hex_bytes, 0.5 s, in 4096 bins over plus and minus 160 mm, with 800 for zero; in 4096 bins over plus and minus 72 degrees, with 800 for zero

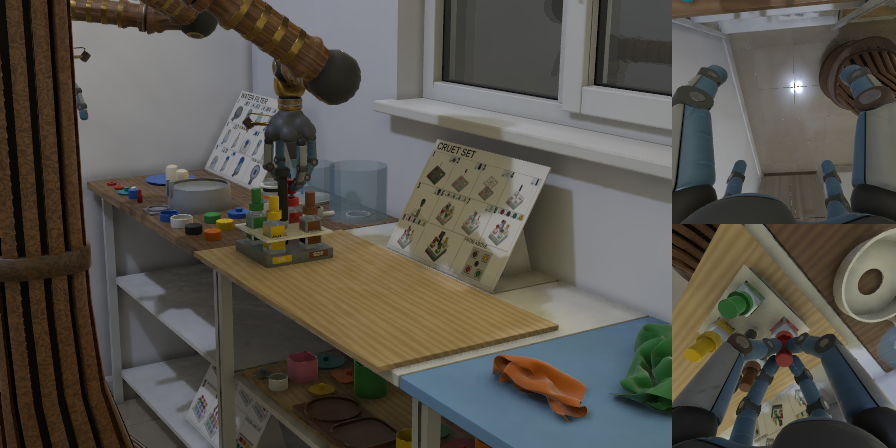R -111 524 2412, 0 100 0, 87 0 49, 19, tips 0 -19 178, 19 -1 178, 0 20 178, -19 0 178. L -772 389 2687, 0 100 0, 94 0 -33, 195, tips 0 110 179, 110 0 179, 0 -110 179, -110 0 179. Base. Camera 698, 0 25 97, 100 0 0

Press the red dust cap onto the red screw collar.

8037FE868800800800FAE800800800800800800800800800800800800800800800800800800000800800800800800800800800800800800800800800800
